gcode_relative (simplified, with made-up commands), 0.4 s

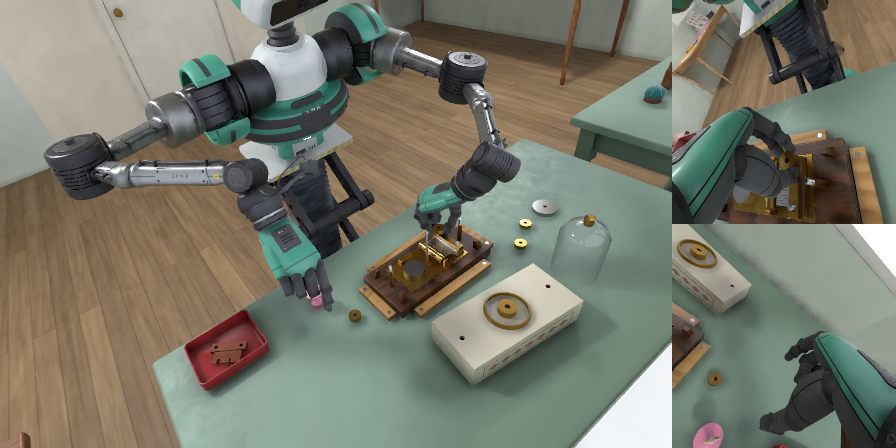R 517 -269 149, 0 -1 -100, 100 0 0, 54, tips 15 0 125, 15 94 125, 6 43 74, -10 40 66, -22 39 60. L 491 57 68, -1 -1 -100, 91 41 -1, 16, tips 16 -29 124, 24 -59 126, 6 -60 125, -10 -43 55, -22 -42 51. Base. Camera 966 -426 674, -68 35 -64, 56 81 -16

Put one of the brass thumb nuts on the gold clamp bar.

T1 G91 G1 X0.0 Y0.0 Z0.0 A0.0 B0.0 C0.0 S54.3
T2 G91 G1 X0.3 Y-0.1 Z0.8 A0.1 B0.3 C3.9 S19.6
T2 M100 (thumb) -0.7 20.0 5.6
T2 M100 (index) 1.8 -10.6 3.2
T2 M100 (middle) 0.0 -7.3 2.4
